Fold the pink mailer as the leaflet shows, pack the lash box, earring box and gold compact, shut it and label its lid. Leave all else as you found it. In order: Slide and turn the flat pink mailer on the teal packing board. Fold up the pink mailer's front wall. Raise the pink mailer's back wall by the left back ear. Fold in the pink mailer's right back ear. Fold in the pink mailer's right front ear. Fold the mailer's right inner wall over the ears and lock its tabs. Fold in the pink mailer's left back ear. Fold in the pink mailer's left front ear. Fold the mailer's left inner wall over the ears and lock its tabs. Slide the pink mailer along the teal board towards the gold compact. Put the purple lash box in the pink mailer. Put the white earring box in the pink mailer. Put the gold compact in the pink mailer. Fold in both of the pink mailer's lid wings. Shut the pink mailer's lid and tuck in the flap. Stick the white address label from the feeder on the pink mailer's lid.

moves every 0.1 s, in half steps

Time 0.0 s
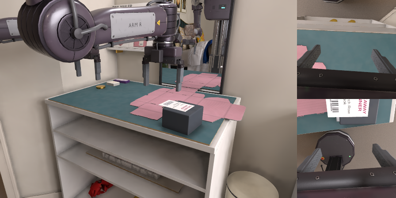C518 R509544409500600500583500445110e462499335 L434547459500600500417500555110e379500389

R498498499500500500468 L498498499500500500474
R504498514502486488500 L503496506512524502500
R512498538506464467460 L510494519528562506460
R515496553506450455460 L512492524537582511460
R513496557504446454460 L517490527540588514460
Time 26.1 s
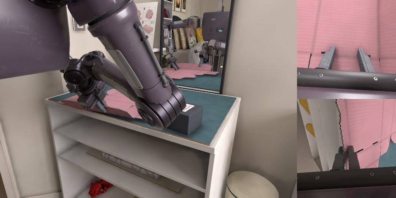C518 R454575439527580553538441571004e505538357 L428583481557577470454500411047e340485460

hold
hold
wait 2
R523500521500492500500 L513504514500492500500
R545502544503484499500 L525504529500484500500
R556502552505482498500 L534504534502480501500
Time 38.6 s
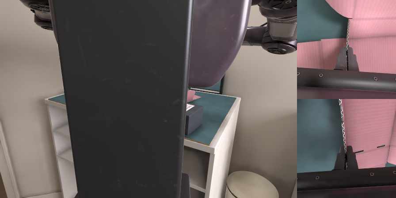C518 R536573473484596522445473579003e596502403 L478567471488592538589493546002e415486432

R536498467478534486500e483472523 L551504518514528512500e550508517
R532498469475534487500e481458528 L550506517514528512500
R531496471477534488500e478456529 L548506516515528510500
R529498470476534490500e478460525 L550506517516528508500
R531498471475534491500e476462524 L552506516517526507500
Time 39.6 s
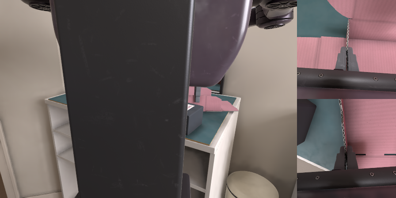C518 R553573459498599484504516599003e591484411 L508571483504573568600500494002e434487437

R532498469496538498500e532478483 L562512515517536498500
R530500469498538499500e533478484 L562514515518538496500
R527498474498536499500e528478481 L560514516516536495500
R516498483498522499500e513488493 L534512509508522498500
R506500492501508498510e503494499 L510510503
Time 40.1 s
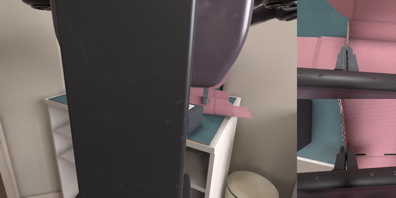C518 R559573453494599486531516594003e601478406 L521573486525562574595501467002e439481438

R498500490512502495509e514490491
R498498487524502490532e525482479 L496508498497502501500
R498498487524502490500e520486483
R498492492521502495523e523490483 L498508499497500501500
R505458491520512509500e544486455
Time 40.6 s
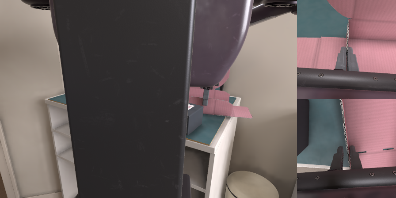C518 R559572450499600505534495594021e607474400 L521573486526562574594501467002e440481438

R515426492518526521516e569482426
R532438499509538530500e561494424
R544472507496544537490e546508434
R549492515488546539500
R551500516486544540495
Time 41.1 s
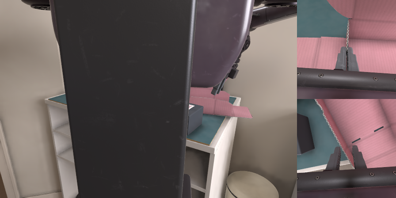C518 R570561452472595512567510573020e622474381 L521573486526562574594501467002e439481438

R548502516486544540500
R549502515486544540495
R550502517486544540500
R551500518485544537495
R551500518485544537500
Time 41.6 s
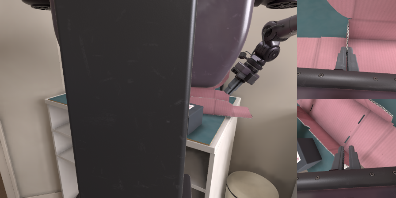C518 R584562457444581518580547536009e626480373 L521573486526562574594501467002e439481438

R549500519486544540500
R551500520486544540500
R553498519487546538491
R553498519485546537500
R549500519486540535500
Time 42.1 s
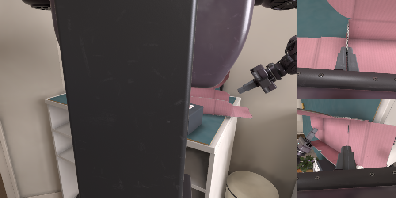C518 R600562462428560535563578495000e626486368 L521573486526562574594501467002e439481438

R529500513493524521500
R507500504499508506500
R498498499500502500500
hold
R497502505
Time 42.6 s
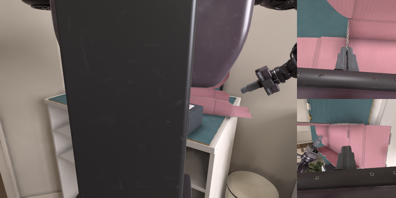C518 R602562464428556540557581489000e626489367 L521573486526562574594501467002e439481438

R500518534500498500500
R501534566 L498506499495500502500
R498542580500496500500e431522617
R491542577 L498506499495500502500
R467536562501498498500 L497506501495500502500
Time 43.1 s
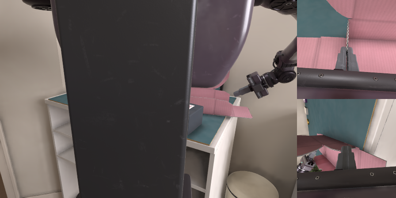C518 R601572482426556537557582490000e613494391 L521573486525563574594501467002e439481438

R445536539501500498500
R450526496505504496500
R465512459506506492500
R470500446509508487500e567514400
R460500452510508481500e551516403
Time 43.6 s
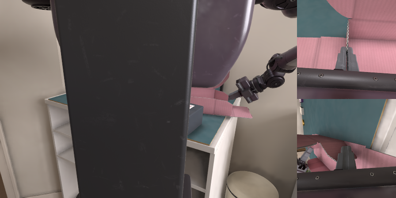C518 R590577477433559544563578492000e618499381 L521573486525563573594501467002e439481438

R452498463508508477500
R447496476505508478500
R442496490503508477500
R441498500502508474500
R445500514499508468500
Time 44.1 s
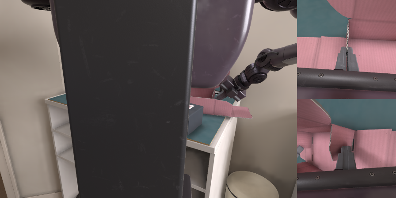C518 R575576474453572551579560489000e623499368 L521573486525563573594501467002e439481438

R451500528499510463500
R461498540498510465500
R471498546498508470500
R485496533500504482500
R494498511501502494500
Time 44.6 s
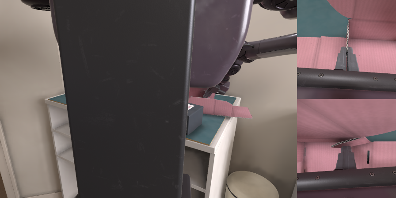C518 R568576483476581553591538482000e617501380 L521573486525563573594501467002e439481438

hold
R500498496499500502500
R509500478500496513500
R520500458502492526500
R533500454503490533500
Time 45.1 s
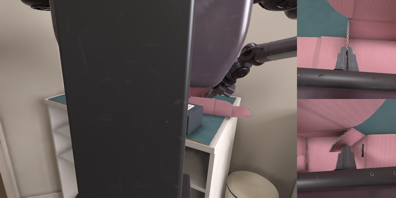C518 R571576477463577552585550486000e620501374 L521573486525563573594501467002e439481438

R542500463501490537500
R550500479500490534500e510490481
R549492485501492528500e507490490
R535452480501496514500
R519418469498498504500
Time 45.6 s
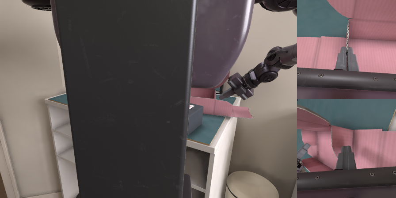C518 R583569470443565550572569492000e625497365 L521573486525563573594501467002e439481438

R501420442495498497500
R489448415489498494500
R479476398486498493500
R475498394486498493500
R477524402488496493500
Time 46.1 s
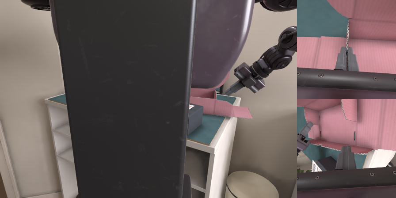C518 R579561445447574542576563486000e630485348 L521573486525563573594501467002e439481438

R480550417488496493500
R488580455
R498594492
R508562523498500499500
R517516541
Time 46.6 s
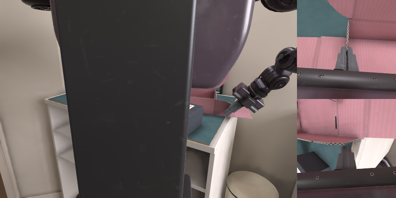C518 R579579441448577537578561484000e630489348 L521573486525563573594501467002e439481438

R517496550500500496500e494514537
R511496551499500493500
R501496553491500491500
R492496550485500490500
R480496546484498492500
